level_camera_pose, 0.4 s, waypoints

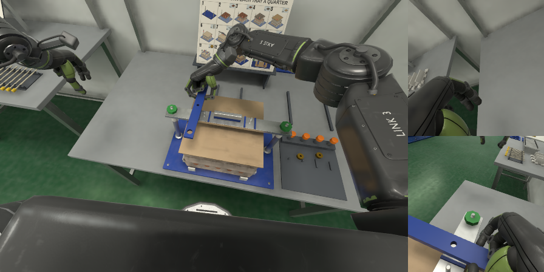R -13 435 408, -7 91 -41, -98 1 18, 15, tips 17 26 107, 17 66 108, 6 45 62, -10 43 56, -22 41 51. L -388 358 407, 0 100 0, 24 0 -97, 51, tips 15 -14 124, 24 -80 125, 6 -80 125, -10 -40 66, -21 -39 60. Base. Camera 1409, 0 86 51, 100 0 0
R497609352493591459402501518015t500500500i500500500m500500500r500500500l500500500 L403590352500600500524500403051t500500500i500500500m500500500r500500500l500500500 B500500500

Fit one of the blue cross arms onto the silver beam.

R501612352493591458401499515000t499511494i502488494m500500501r500499500 Ll500500499
